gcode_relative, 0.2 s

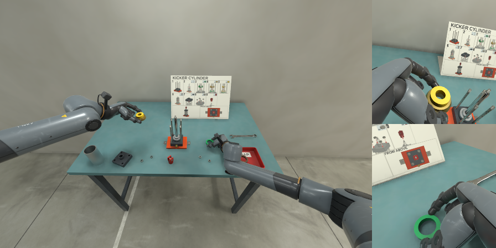R 650 -154 20, 40 56 -73, 75 -65 -9, 27, tips 16 15 123, 26 72 125, 6 44 70, -13 41 62. L 610 218 245, 7 -72 -70, -97 -21 11, 25, tips 18 -18 124, 26 -75 125, 6 -45 63, -14 -43 56. Base. Head 0 42. Camera 135 0 634, 74 0 -67, 0 -100 0

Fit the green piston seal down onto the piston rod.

T1 G91 G1 X0.5 Y10.9 Z28.1 A-0.2 B-0.1 C1.6 S11.6
T2 G91 G1 X0.0 Y0.0 Z0.0 A0.0 B0.0 C0.0 S10.3
